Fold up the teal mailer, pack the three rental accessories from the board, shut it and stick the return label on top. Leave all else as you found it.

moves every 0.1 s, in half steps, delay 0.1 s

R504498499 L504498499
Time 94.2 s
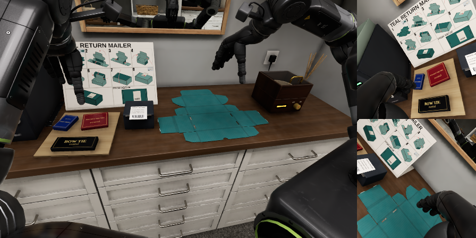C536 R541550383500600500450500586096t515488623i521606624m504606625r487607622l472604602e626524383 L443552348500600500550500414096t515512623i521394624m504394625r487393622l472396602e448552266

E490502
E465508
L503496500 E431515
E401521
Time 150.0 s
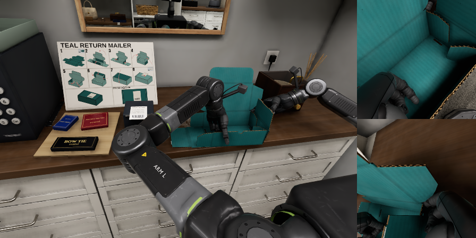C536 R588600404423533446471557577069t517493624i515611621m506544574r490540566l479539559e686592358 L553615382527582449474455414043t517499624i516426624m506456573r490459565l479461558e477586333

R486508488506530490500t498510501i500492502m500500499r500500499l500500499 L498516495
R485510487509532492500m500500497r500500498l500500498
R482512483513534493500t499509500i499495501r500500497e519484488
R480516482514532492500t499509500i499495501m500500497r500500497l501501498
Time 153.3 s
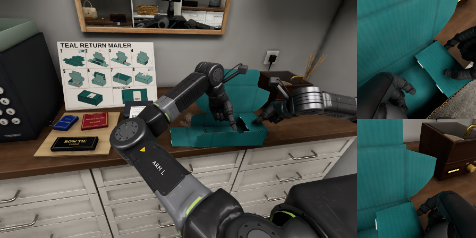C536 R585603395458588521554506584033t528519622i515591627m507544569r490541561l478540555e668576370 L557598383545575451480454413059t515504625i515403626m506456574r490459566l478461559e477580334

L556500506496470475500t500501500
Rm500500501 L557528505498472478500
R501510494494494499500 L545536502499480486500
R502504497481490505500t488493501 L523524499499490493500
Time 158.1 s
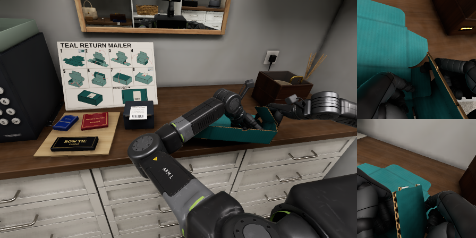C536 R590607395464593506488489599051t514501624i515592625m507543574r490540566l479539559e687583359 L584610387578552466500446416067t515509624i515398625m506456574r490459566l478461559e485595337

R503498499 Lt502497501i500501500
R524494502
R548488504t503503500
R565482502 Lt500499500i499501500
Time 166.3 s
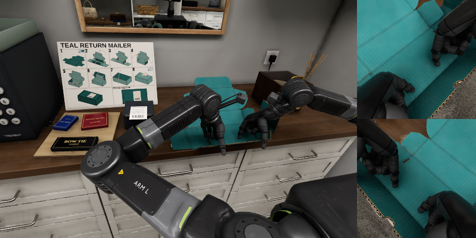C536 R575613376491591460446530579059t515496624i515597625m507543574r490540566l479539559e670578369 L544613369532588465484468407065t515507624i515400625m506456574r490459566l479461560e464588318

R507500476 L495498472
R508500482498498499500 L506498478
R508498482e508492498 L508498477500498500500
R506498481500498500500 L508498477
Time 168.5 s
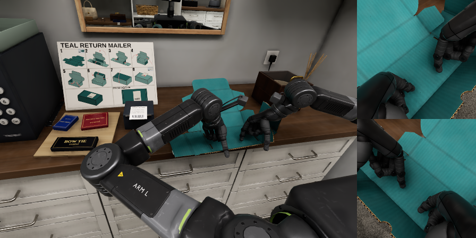C536 R575612374490590457445531578059t515496624i515597625m507543574r490540566l479539559e671578369 L548614370537587467486471405071t516513623i516397625m506456574r490459566l479461560e464589319

hold
Li498495498
Li498495498
Li498495498
R499500506503496504500 Lt499498501i498494498
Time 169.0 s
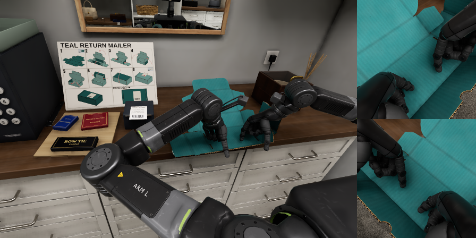C536 R575612374490590458445531578059t515496624i515597625m507543574r490540566l479539559e671578369 L548614369537587468486471405072t515512623i515395624m506456574r490459566l479461560e464589319

R496504516507490508500
R492506526506490510500
R493504533498494503500
R492500535491498500500
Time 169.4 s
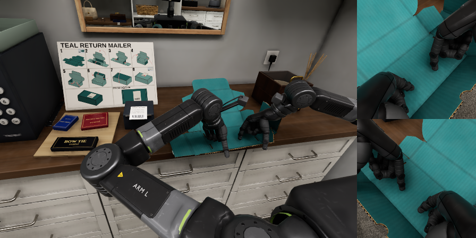C536 R574613377488591459440526576061t515494624i515597625m507543574r490540566l479539559e671580368 L548614369537587467486471405072t515512623i515395624m506456574r490459566l479461560e464589319

R491498536487498495500
R490502529487498495500t500505501
R495510518t500507501
R498518508t499510502
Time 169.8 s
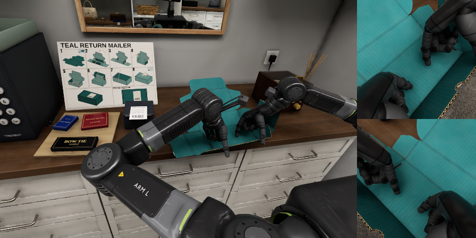C536 R573612382491588453440533573065t516490623i515597625m507543574r490540566l479539559e668580370 L548614369537587467486471405073t515511623i514392623m506456574r490459566l479461560e464589319

R500524504t498512502 Li499499499
R500522504t496513502 Lt500501500i499500500
R501522503t495514502i500502500 Li500501501
Rt494515502 Li500502501
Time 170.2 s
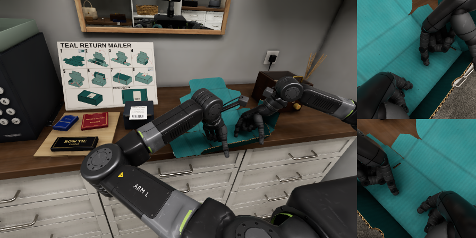C536 R573614383491588453440533573064t519490623i515596625m507543574r490540566l479539559e668581370 L548614369537587468486471405073t514511623i514391622m506456574r490459566l479461560e464589319

Rt493516502 Li500503501
R498522503t492516503 Li500505502
R498520503t492517503i500502500
R500508504497494498500t491518503 L500518504i500506502
R503496506497488498500t491521503 L498520508i500506502
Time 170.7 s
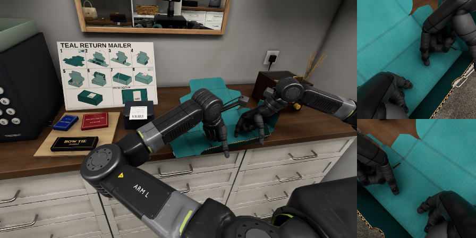C536 R573614382490588453440533573065t518489623i515596626m507543574r490540566l479539559e668581370 L548614369537587468486471405074t515512623i515391622m506456574r490459566l479461560e464589319

R499490513498488499500t493515503 Li500506502
R497490521t497511502i500494501m500500499r500500499l500500499
R495494525t498512501i500488501m500500497r500500497l500500497 L501520498
R495498525t499517501i501483502
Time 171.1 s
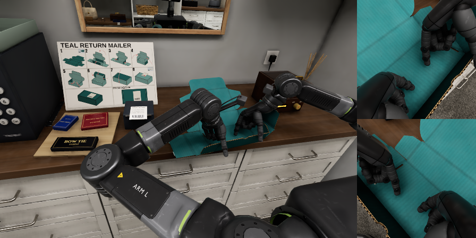C536 R573611384495587451436534569058t517497625i515597626m507543574r490540566l479539559e666580371 L548614371537587469486472405071t515512623i517396624m506456574r490459566l479461560e464589319

R497508514m500500497r500500497l501500497
R501520503t497494498i500511498m500500503r500500502l500500502 Li497501500
R502526497t496490498r500500502l500500502 Li497500500
R503526499t495491498i499513498
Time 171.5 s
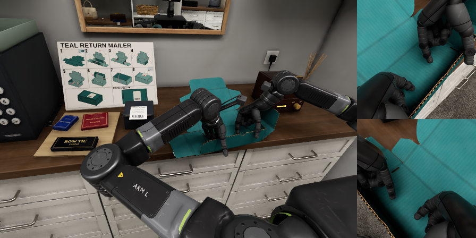C536 R572611386494587451436534569047t518502625i516584628m507543571r490540563l479539557e664580371 L548614371537587469486472405071t515512623i517397625m506456574r490459566l479461560e464589319

R502520501t495496499r500500501l500500502e506504497 Li497499499
R502520501t495500500r500500501
R503520499t494502501 Li496498499
Rt495504501i500503499
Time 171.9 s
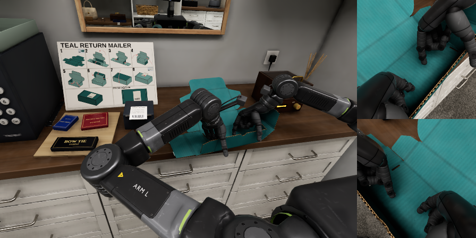C536 R572614386494588452436533569064t517491623i515596626m507543575r490540566l478539560e665581371 L548614371537587468486472405070t515512623i516397625m506456574r490459566l479461560e464589319

Rt495507501i499503499 Li497497499
Rt496509501i499503499 Li497498499
Rt496509502 Li497498499
R503520502t496508502i499503500 L499504497
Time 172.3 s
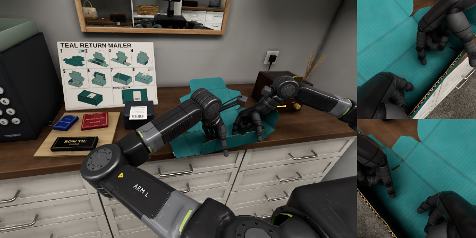C536 R572614386493588453436532570063t515492623i515596625m507543575r490540566l478539560e666581371 L548614371537587468485472405071t515512623i515395624m506456574r490459566l479461560e464589319

R503522502t497508502i499504500 L495476497i497498499
Rt497509501i499504499 L483448502492498502500t500498501i499504501
Rt497509501 L464424512499496502500t500493502i501509503m500500498r500500498l500500498
Rt497509501i498507498 L441432519505494503500t500486503i502515504m500500497r500500497
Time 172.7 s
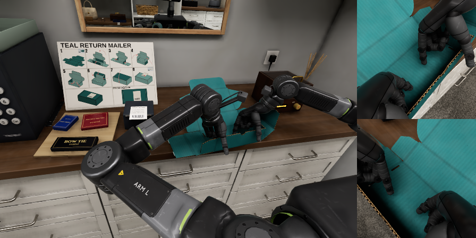C536 R572614386493588453435532569059t514494624i516594627m507543575r490540566l478539560e666581371 L547610370536587466486469406071t515512623i513395624m506456574r490459566l479461560e465587320

Ri498507498 L422452529512490507500t500498501i501502501m500500501r500500501l500501500
R504522497t498506501i498507498 L410474534516486509500t500495501i500507501m500500501r500500501l500500501e469480457
Rt498505501i497508498 L406488536520484509500t500503499i500497499m500500502r500500502e469486453
Rt498504501i497508498 L407504535522484510500t500496499i500503499
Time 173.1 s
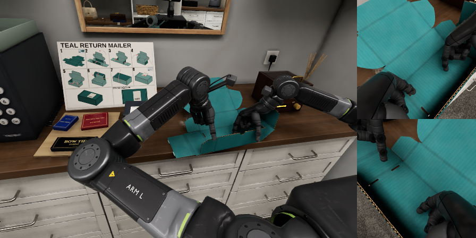C536 R572614386493588453435532569056t514498625i516595626m507543575r490540566l478539560e666581371 L533600375535590474493475403059t515504625i515404627m506456574r490460565l479461559e460582315

Ri497508497 L413524531522486515500t500494499i500499499
Rt499503501i497509497 L421544531521486516500t500492497i500506497
Rt499503500i497509497 L430558534522484515500t500492495i500507496
R503522499 L447570541519484511500t501491501i501511501m500500498r500500498l500500499
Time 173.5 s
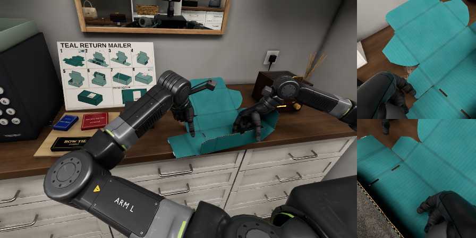C536 R572614386493588453435531569057t514497625i516596625m507543575r490540566l478539560e666581370 L516604382529595491504489401050t515497624i515408625m506456574r490460566l479461559e455583305

Ri497509497 L466580548514484508500t500502501i500501498m500501500r499500500l501500500
Rt500503500i497510497 L486568541507488504500t500500495i500502492m500500501
Rt500502500i497510497 L496538523t500500492i500500492m500500501r500500501l500500501
Li500500495
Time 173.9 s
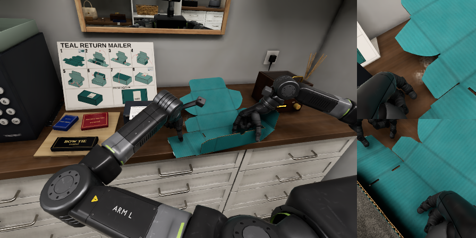C536 R572614386492588453435531569056t514498624i515595625m507543575r490540566l478539560e666581370 L507618390524597503515499401041t516493623i515416621m506457574r490460566l479461559e454588302

Rt500501500i497511497 Lt499494498i500505499m500500499
Rt499501501 Lt498499498i500500499m500500499
Rt499500501i496512497 Lm500500501
Lt501502499m500500501
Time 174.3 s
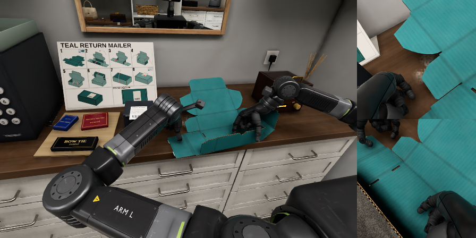C536 R572614386492588453435531569057t515497624i515596625m507543575r490540566l478539560e666581370 L507619391524597504515500401036t515488616i515419616m506457574r490460566l478461560e454589302

L502500505t501501500
Ri497512496 L501502507
hold
Rt500504501i497513496
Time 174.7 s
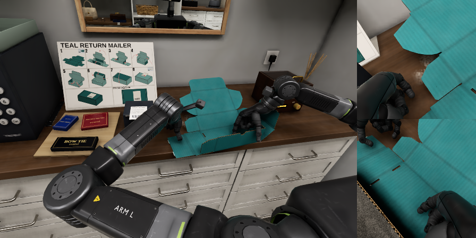C536 R572614386492588453435531569060t515495624i515596626m507543575r490540566l478539560e666581370 L508619391524597504515500401039t515490615i515416616m506457575r490460566l478461560e455589303

L501500503
hold
Rt500502501i497515495 L504500505
R503522502t500502500i497516494 L531500518
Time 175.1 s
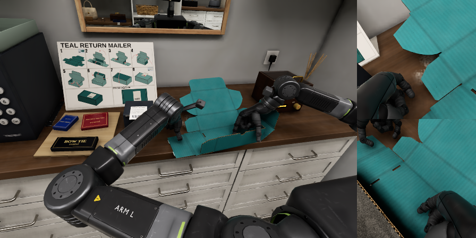C536 R572614386492588453435531569059t515495625i515596626m507543575r490540566l478539560e666581370 L508619392524597504515500401039t515490615i515416616m506457575r490460566l478461560e455589303

R506522501 L561500530501500498500e526502551
Ri499503499m500500499l501500499 L562488521500498496500
Rt500507502i501486504m500500498r500501498l501500498 L538472498502496492500
Rt499517502i500475504m500500497r500500497l501500497 L522462481503496490500
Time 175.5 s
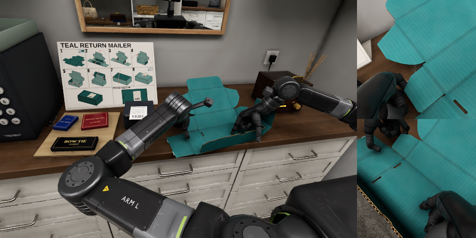C536 R573614386492588454435530569063t516497625i515605624m507543575r490540566l479539560e667581370 L516619395525597504516500401039t515490615i515416616m506457575r490460566l478461560e458590310

Rt499524502i500470504m500500497r500500497 L522462478502496488500
Rt500520501i500476502m500500497r500500497l500500497 L529462484502494488500
Rt500510501i500491500m500500497r500500497 L536466488502494488500
Rt499501500i499504499m500500497r500500497l500500498 L542474494504494489500
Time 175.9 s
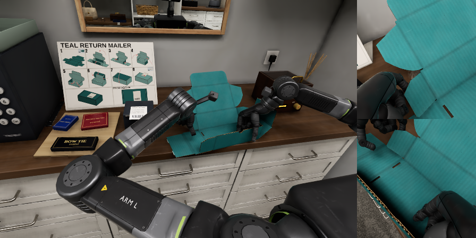C536 R573615387493588453435532569028t516515627i517573629m507544570r490540562l479539556e667582370 L521611392533594507521500402039t515490615i515416616m506457575r490460566l478461560e458588310

Rt499496500i499509499m500500497r500500497l501501498 L544478500504492489500
Rm500500497l501501498 L545486505503490490500
Rt500497500i499510499m500500497r500501497l500501498 L544490507502492492500t500502502i500498504
Rm500500497l500500498 L525478489507504499500t500504506i501495508
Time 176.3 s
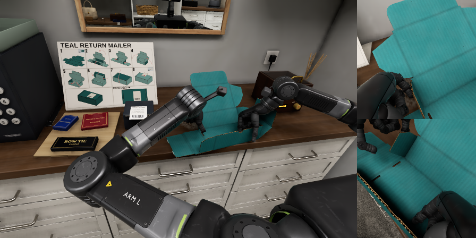C536 R573615386493588453435532569031t516512627i517573629m507544567r490540559l479540554e666582370 L529607392539591511525500403039t515490615i515416616m506457575r490460566l478461560e460589313

Ri499509499l500501498 L501460466515520506500t500503504i501498505
Rt499501500m500501498r499501499l500501499 L484448447522528510500t500503505i501495506
Ri499508499 L483452440525528509500t499503504i501498504
Rt499502500r499502499 L489466434527526509500t500503504i501497503e462486421
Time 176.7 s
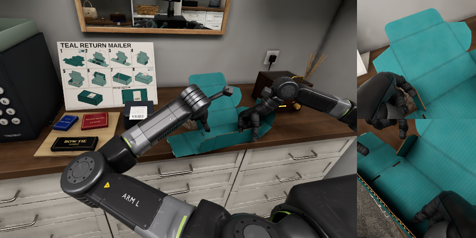C536 R573615386493588453435532569033t516510627i517573629m507544564r490541557l479541551e666581370 L530601387538591515517509402046t515494621i515411623m506457575r490460566l478461560e457587309

L496484434531522506500t500502502i500500501e463492410
Ri499508499 L501516441529518502500t501502501i499500500
Rt499501500i499508499 L502548455522512501500i499500499
Ri499508499 L500574475512508500500
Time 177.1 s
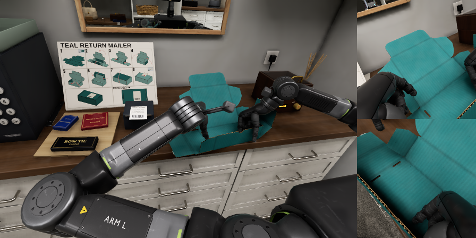C536 R573615386493588453435532569033t516511627i517573629m507545563r490543556l478542551e666582370 L529598375537589527501529404050t515497625i515408626m506457575r490460566l478461560e451586293

Rt499500500i499508499 L501584494
Ri499508499 L496558516501500498500
L491522536500496496500
L489496549500494496500
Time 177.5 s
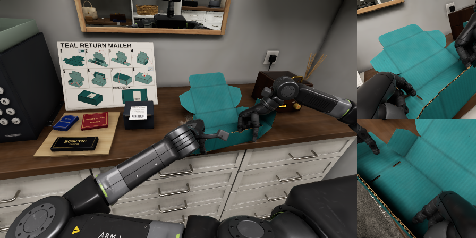C536 R573615386493588453435532569034t516510627i516573629m507545563r490543556l478542551e666582370 L529612373539587531498534406051t515498625i515408625m506457575r490460566l478461560e449591285

Ri499508499 L497492551500494496500
Rt499501500i499508499 L504490550496494495500
Ri499508499 L514488549492492493500t500497500
L522486547482492492500
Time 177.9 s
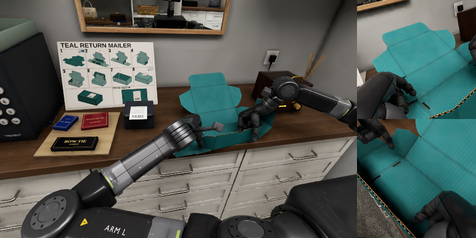C536 R573615386493588453435532569034t516510627i516573629m507545563r490543556l478542551e666582370 L527611383540586532503533406054t515501624i515408625m506457575r490460566l478461560e451593291

L529484542472490493500t501496500e528490580
L535484531465492492500t502496500
L542486524465492492500t502496500
Ri499508499 L547490510474496492500
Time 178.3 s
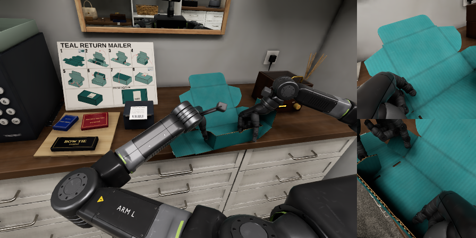C536 R573615386493588453435532569034t516510627i516573629m507545563r490543556l478542551e666581370 L532609390543588520509517402051t514498624i515408625m506457575r490460566l478461560e457593306

L549494498483498493500t502498500
L547500483491500492500t503500500
L542498475492500493500t502500500i500502500
L514468471499502497500
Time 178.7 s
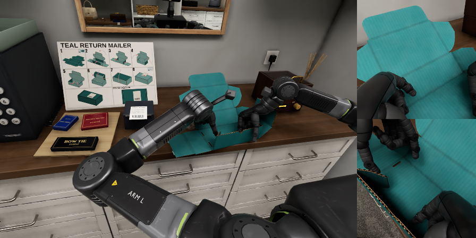C536 R573615386493588453435532569034t516510627i516573629m507545563r490543556l478542551e666581370 L541608390548587508512503401048t514495624i515408625m506457575r490460566l478461560e462592315

L484436471505508503500i500502499
L457438458516514509500t501500497i500503497
L445464443524520514500t500496500i500506501m500500499r500500499l501500499
L437490437528524516500t500486500i501514501m500500497r500500497l501500498
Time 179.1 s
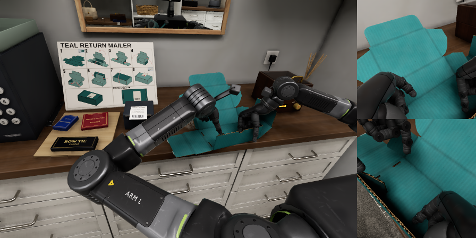C536 R573615386493588453435532569034t516509627i517573629m507545563r490543556l478542551e666581370 L540599384547588509507506400046t516494624i515411624m506457575r490460566l478461560e459589312

L436500439528526516500t500502499i500499498m500500499r500501500l501500500e450484377
L435524440528528511500t500502493i500498492m500500501r500500501l500500501
L435546445527530506500t499505493i499495492
L437564448524530502500t500499492i500501492
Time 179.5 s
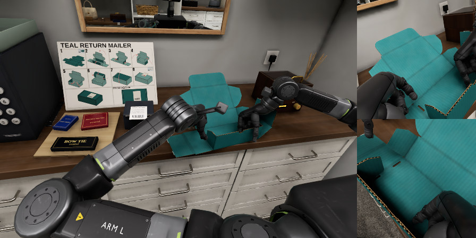C536 R573615386493588453435532569034t516509627i516573629m507545563r490543556l478542551e667581370 L527600373541589519489525404039t516490621i515416622m506457573r490460565l479461559e449586288

L440568455521528500500t500496491i500504492
L449576469518522501500t501495492i501505493
L459590486513514501500t500494498i501505499m500500499r500500499l500500499
L474582497509508500500t500499498i500501498m500500499r499500500l500501500
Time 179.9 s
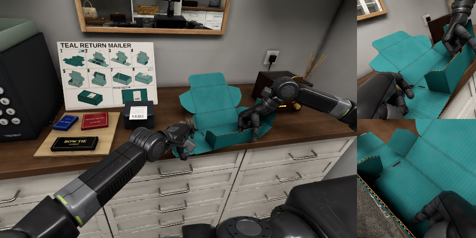C536 R573615386493588453435532569034t516510627i516574629m507545563r490543556l478542551e667582370 L514615364544586524470540413033t516486609i516421610m506457574r490460566l479461560e447580263

L488548500504504500500t500497500i500503499r500500499l500500499
Lt500493498i500507497m500500497r500500497l501500497
Lt500501499i500498499m500500501r500500501l501500500
Ll500500501
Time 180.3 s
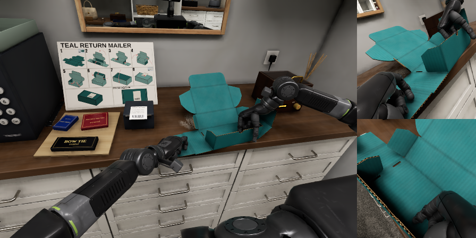C536 R573615386493588453435532569034t516510627i516573629m507545563r490543556l478542551e667581370 L512624364545585526468542415027t516482609i516425609m506456573r490460565l479461558e447581263

Lr500500502l500500502
hold
L504498500
hold
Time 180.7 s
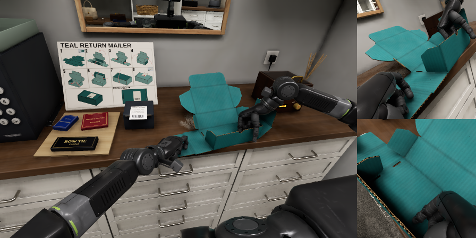C536 R573615386493588453435532569034t516510627i516573629m507545563r490543556l478542551e666581370 L512624363545586526468542415032t516485608i516421609m506457574r490460566l479461559e447581263

hold
L503498499
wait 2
R505516491 L491498527500498500500
R507520488 L483496550497492501500t500501501i500500501
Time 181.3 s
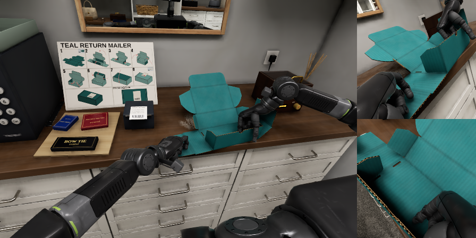C536 R573615386493588453435532569034t516510627i516573629m507545563r490543556l478542551e666581370 L512623363545586526468542415032t516485608i516420609m506457574r490460566l479461560e447581263

L482482547496482495500
L486464524496472491500t499502502i499499503
L492448507500466484500
L495440502503464483500t499503503i499497503
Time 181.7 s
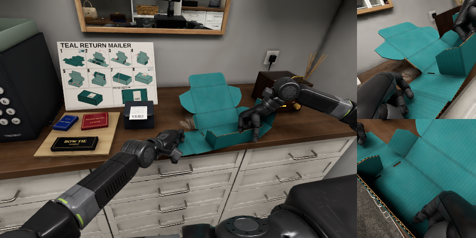C536 R573615386492588454435531570035t516510627i516575629m507545563r490543556l478542551e667582370 L509621371545585528478541411033t516486609i515420610m506456574r490460566l479461560e447583267

L496442503504464481500t499502503i500498503
L498444503504464481500t499503504i500498503
L497448505503464483500t499504506i500497505
L499446506503464483500t499502504i500498503
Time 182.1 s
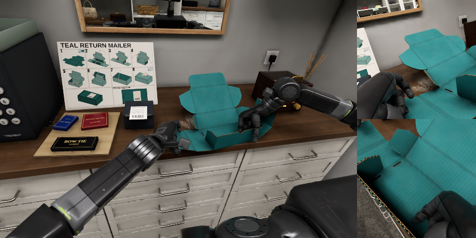C536 R573615386492588454435531570035t516510627i516575629m507545563r490543556l478542551e667582370 L508610372546579541505543410039t514490613i515417614m506456574r490460566l479461560e447580263

L503442511498464483500t501503507i501497508
L507438516492466482500t502501505i500498503
Ri500506499 L515440522485470482500t503501506i500497506e499524566
Ri500506499 L523448524480472482500t503496502i500498502
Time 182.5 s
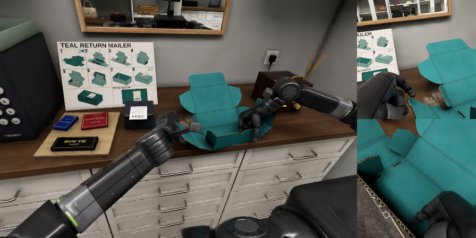C536 R573615386492588454436531570035t516510627i516575629m507545563r490543556l478542551e667582370 L508599374544574551531540414047t513496621i515413622m506456574r490460566l479461560e447581266

L534458526477474484500t503499502i500493503
L543464526476474486500t502499500i500498501
L557470525478476490500t502504500i500497501
L569478525483480493500t505501500i500502500
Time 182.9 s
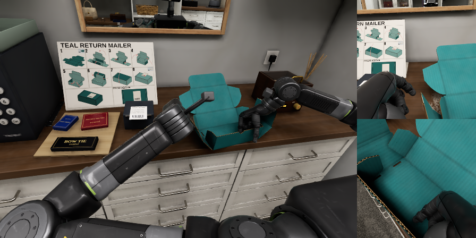C536 R573615386492588454436531570035t516510627i516575629m507545563r490543556l478542551e667582370 L513590378543576548550524417049t515496624i515406625m506456574r490460566l479461560e449587285

L578490525489488496500t503501500
L574500523494494499500t502500500
L551504515
Lt499501500e514496524
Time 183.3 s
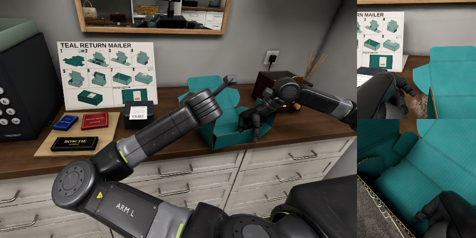C536 R573615386492588454435531570035t516510627i516575629m507545563r490543556l478542551e667582370 L526587383542579545559515421049t518496624i515409625m506456574r490460566l479461560e458589309

Lt499501500
Lt499501500
Lt499501500
hold
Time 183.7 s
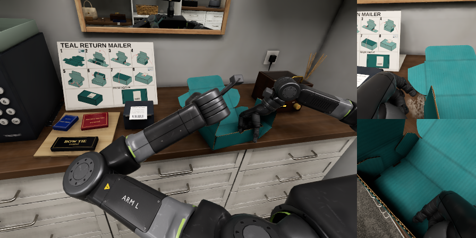C536 R573615386492588454436531570035t516510627i516575629m507545563r490543556l478542551e667582370 L529588383541579545559515421049t516497624i515409625m506456574r490460566l479461560e459588312

hold
L500500500
hold
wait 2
L495502509509504489500t501504500i500497500
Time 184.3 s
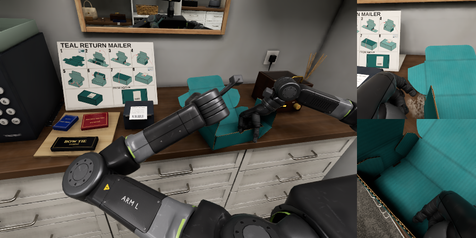C536 R573615386492588454435531570035t516510627i516575629m507545563r490543556l478542551e667582370 L529588383541579545559515421050t515497624i515409625m506456574r490460566l479461560e459588312

L487502518516510477500t501503500i500498500
L480504523519514470500t501507500i500495500
L480502523519516470500t501502500i500499500
L482508524509510468500t501506500i500495500
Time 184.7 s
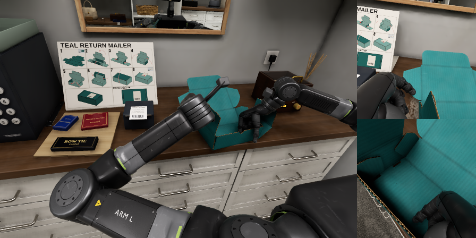C536 R573615386492588454436531570035t516510627i516575629m507545563r490543556l478542551e667582370 L527588387555567549555514418058t516503624i515404625m506456574r490460566l479461560e456593304

L483512522495504468500t502502500i500498500
L486516520482498471500t502505500i500496500
L491518516473494475500t501502500
L495518513469492478500t501502500i500497500
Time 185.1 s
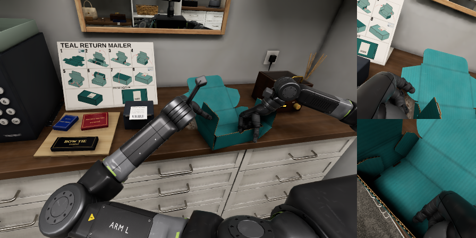C536 R573615386492588454436531570035t516510627i516575629m507545563r490543556l478542551e667582370 L524591391570557543555495417066t516509624i515400625m506456574r490460566l479461560e454596298

L494518510466490479500e506492522
L493520512465490480500t501500499i500498499e506490522
L493520512465492480500
L493520512467492481500
